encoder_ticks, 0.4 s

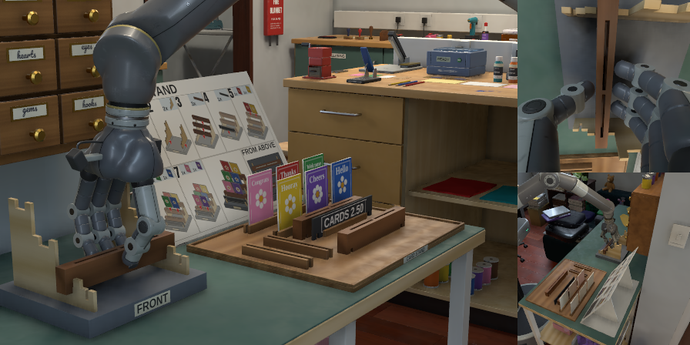R joints -14 52 6 76 -19 54 26, 714 219 84, 8 5 -100, 94 -34 6, 23, tips 0 -24 176, 30 22 178, 0 22 178, -30 22 178. Torso joints 760. Base. Camera 174 1230 448, 30 -93 -22, -95 -31 0
1883,2644,2115,2912,1828,2665,2348,23,0,-24,176,30,22,178,0,22,178,-30,22,178,760,0,0,2048

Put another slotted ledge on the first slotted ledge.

1883,2637,2115,2913,1827,2672,2346,27,0,-26,176,30,24,177,0,24,178,-30,24,178,761,0,0,2048
